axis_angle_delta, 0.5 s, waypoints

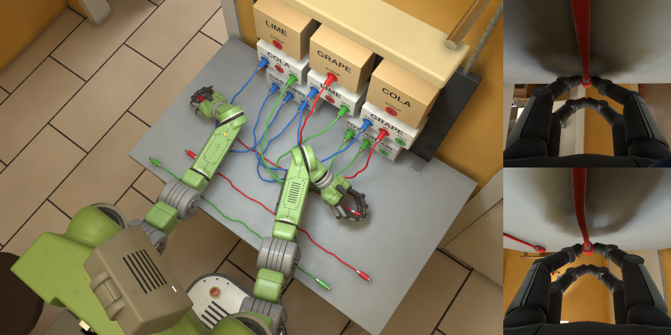R 588 -202 50, -1 -83 -56, 100 -1 0, 12, tips 18 -13 146, 18 16 146, -18 6 144, -18 -6 144. L 631 470 27, 18 81 -56, -98 22 0, 11, tips 18 12 145, 18 -15 146, -18 -5 142, -18 5 142. Base. Camera 131 -306 1571, 24 28 -93, 60 -79 -9

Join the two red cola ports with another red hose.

right position: -0.9 0.1 1.9; gripper: 0.0; thumb: 0.1 1.1 -0.5; index: 0.2 -1.7 -0.7; middle: 0.0 -0.8 -0.4; ring: 0.0 0.9 -0.4
left position: -1.4 0.0 2.1; rotation: -0.27 0.95 0.16 0.3; gripper: 0.0; thumb: 0.0 -3.0 -1.8; index: 0.0 4.5 -3.0; middle: 0.0 3.3 -2.3; ring: 0.0 -3.3 -2.4
base: 0.0 0.0 0.0
